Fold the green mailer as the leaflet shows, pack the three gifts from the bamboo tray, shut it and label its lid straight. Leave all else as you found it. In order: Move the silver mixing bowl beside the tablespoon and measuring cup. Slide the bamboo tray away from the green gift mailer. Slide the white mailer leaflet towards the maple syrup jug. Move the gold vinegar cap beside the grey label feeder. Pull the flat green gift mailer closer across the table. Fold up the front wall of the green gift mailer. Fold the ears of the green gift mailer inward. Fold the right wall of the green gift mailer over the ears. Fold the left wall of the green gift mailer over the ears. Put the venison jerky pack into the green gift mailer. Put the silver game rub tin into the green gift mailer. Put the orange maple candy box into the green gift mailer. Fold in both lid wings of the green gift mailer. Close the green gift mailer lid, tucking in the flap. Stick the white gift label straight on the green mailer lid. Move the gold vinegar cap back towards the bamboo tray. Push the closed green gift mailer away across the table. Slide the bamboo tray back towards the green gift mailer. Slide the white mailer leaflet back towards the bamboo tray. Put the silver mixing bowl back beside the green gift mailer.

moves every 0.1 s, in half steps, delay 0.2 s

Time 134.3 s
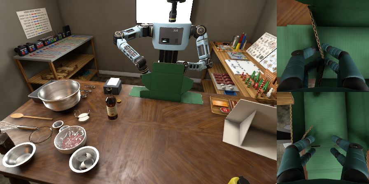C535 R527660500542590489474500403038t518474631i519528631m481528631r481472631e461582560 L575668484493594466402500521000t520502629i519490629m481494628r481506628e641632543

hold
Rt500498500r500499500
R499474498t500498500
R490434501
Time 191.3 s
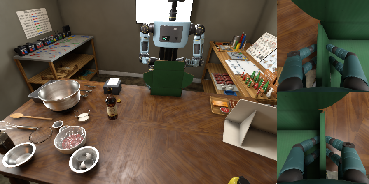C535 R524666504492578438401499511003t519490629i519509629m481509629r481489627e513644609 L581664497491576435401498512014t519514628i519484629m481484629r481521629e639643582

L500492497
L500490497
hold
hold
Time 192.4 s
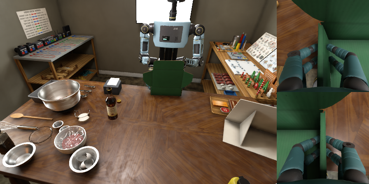C535 R524666504493578438401500511003t519490629i519509629m481509629r481489627e513644610 L581663497492577436401499512014t519515628i519484629m481484629r481522629e639643582

L499504498
Lt500484493i500528483m500530482r500475486
Lr500475485
hold
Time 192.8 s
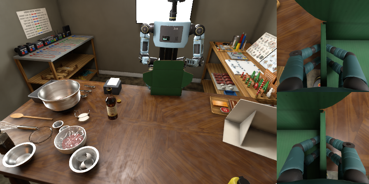C535 R524666504493578438401500511003t519490629i519509629m481509629r481489627e512644610 L582663497492576436401500512003t519509625i519490627m481489627r481509626e639643582

Li500529482m500530480r500474484
Li500528483m500529481r500476485
Lt500486494i500527484m500528483r500477486
hold
Lt500487494i500525485m500526484r500478487
L494502500t500490495i500522488m500523487r500482490
L499504498t500493497i500518491m500519490r500486493
L502508499t500495498i500514493m500515493r500489495
L502510499t500496499i500512495m500513494r500491496
L502514499t500497500i500510496m500511496r500492497
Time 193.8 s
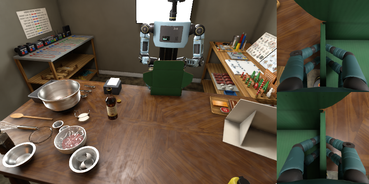C535 R524666504493578438401500511003t519490629i519509629m481509629r481489627e513644610 L581663497492576436401500512003t519509627i519489628m481489628r481509627e639643582

L502516499t500498499i500509496m500510496r500493497
L499518498t500498499i500508497m500508497r500493497
L499522498i500507497m500507497r500493497
L499526498i500506498r500493497
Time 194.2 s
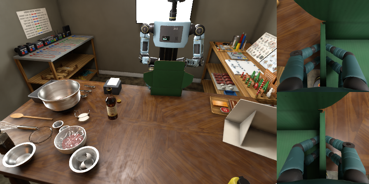C535 R524666504493578438401499511003t519490629i519509629m481509629r481489627e513644610 L582664497492576436401499512005t519510628i519489628m481489629r481510628e640643583

L499524498i500505498m500506497r500494497
L499526498m500505498
L499528498t500498499i500506497m500507497r500495498
Lt500498500
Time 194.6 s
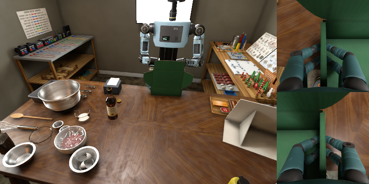C535 R524666504493578438401499511003t519490629i519509629m481509629r481489627e513644610 L582666497492576436401499512005t519511628i519489628m481490628r481511628e640643583

L499526496i500506498
hold
hold
hold
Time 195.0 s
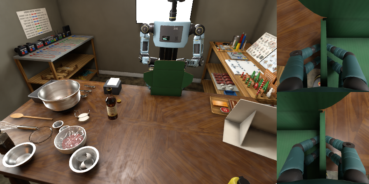C535 R524666504492578438401499511003t519490629i519509629m481509629r481489627e513644610 L582666498492578438401499512005t519511628i519489628m481489628r481511628e639643582

R499520498 L499520496e512496508
R499506498e493486516 L499506496e512484508
R499488498e493468516 L499488496m500506498e511466509
R499464498e494454515 L499464496e508452509
R499442498e498444510 L499442496e505442506
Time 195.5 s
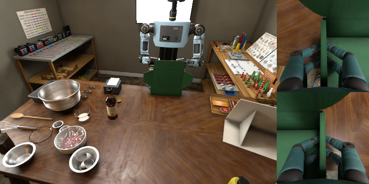C535 R524666504492578438401499511003t519490629i519509629m481509629r481489627e513643610 L582666498492579439401499512006t519511629i519489628m481489628r481511628e639642582

R500430503e500440506 L500430503m500506497e503438503
R502432506e500438503 L501434504e503438503
R501446504e498438504 L501448504e503438503
Re500454503 Le501454502
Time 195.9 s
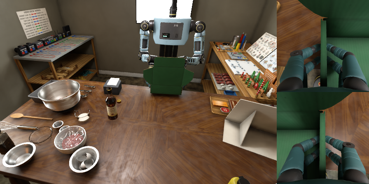C535 R524660503493577437401499511003t519490629i519509629m481509629r481489627e512636611 L582660497492577437401500512006t519512629i519490628m481490629r481511628e640635583

hold
hold
L500498503
hold
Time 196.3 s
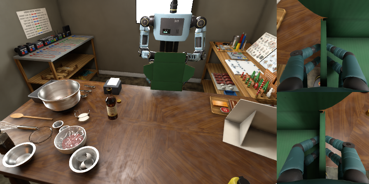C535 R524654504493577436401499511003t519490629i519509629m481509629r481489627e512628612 L582654497492577436401500512006t519512629i519490628m481490628r481511628e641627583

L500498503
hold
B501500500
B507504497
R501498502 B519511491
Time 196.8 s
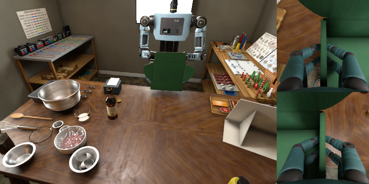C535 R524653504493577436401499511003t519490629i519509629m481509629r481489627e512628612 L582653497492577436401500512006t519512629i519490628m481490628r481511628e641627583

B533519485
B543524481
B548527479
B548526479
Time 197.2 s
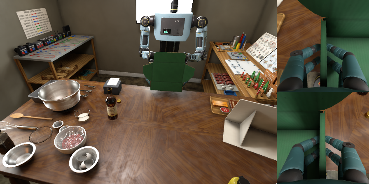C535 R523653499491576436401500513003t519490629i519509629m481509629r481489627e514628605 L581652491491576436401500514006t519512629i519490628m481490628r481511628e642627574

B542523481
B532518486
B519511492
hold
